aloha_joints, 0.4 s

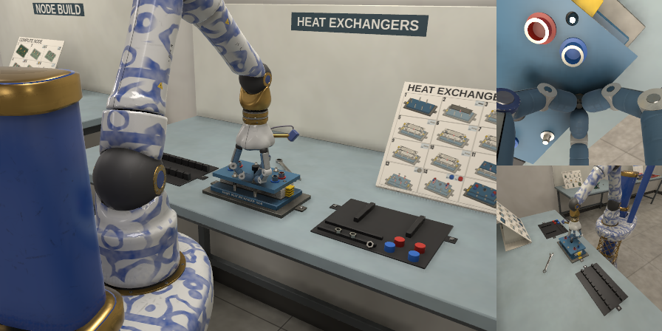R joints -1 22 -20 114 11 45 171, 457 -109 67, 1 0 -100, -96 28 -1, 7, tips 0 -12 132, 10 6 133, -10 6 132. Torso joints 503. Base. Camera -546 -354 496, 91 24 -35, 25 -97 -1
[-0.016, 0.392, -0.342, 1.989, 0.189, 0.781, 2.989, 0.05, 0.000, -0.012, 0.132, 0.010, 0.006, 0.133, -0.010, 0.006, 0.132, 0.503, 0.000, 0.000, 0.000]

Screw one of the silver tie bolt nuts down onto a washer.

[0.019, 0.388, -0.298, 1.988, 0.162, 0.781, 2.795, 0.07, 0.000, -0.013, 0.132, 0.011, 0.006, 0.133, -0.012, 0.007, 0.132, 0.503, 0.000, 0.000, 0.000]
